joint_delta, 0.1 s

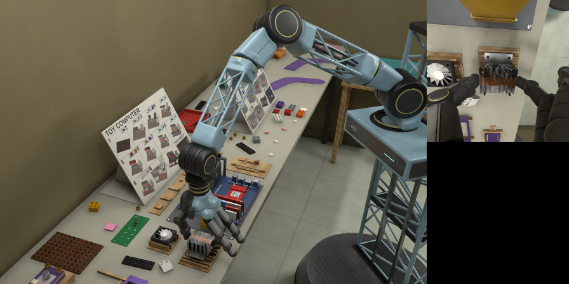R joints 12 58 35 87 -39 49 -103, 794 137 55, -3 1 -100, -77 64 3, 64, tips 0 -45 175, 30 115 165, 0 43 178, -30 113 167. Torso joints 516. Camera 1098 1171 1015, -27 -82 -50, -95 30 1

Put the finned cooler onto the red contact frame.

R524462512531513508491485t500516497i500492505m500476495r500496503
